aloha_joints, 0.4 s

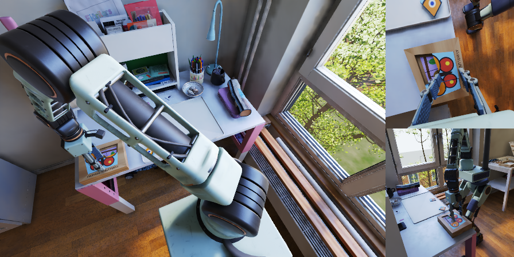R joints -42 47 0 92 4 44 127, 406 363 71, -9 0 -100, -100 -4 9, 55. Torso joints 283. Base. Head -22 55. Camera -13 108 728, 53 -21 -82, -37 -93 0
[-0.735, 0.827, 0.004, 1.613, 0.078, 0.768, 2.212, 0.40, 0.283, 0.000, 0.000, 0.000, -0.383, 0.960]

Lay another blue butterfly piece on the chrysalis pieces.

[-0.655, 0.744, 0.024, 1.750, 0.029, 0.715, 2.033, 0.40, 0.283, 0.000, 0.000, 0.000, -0.384, 0.960]
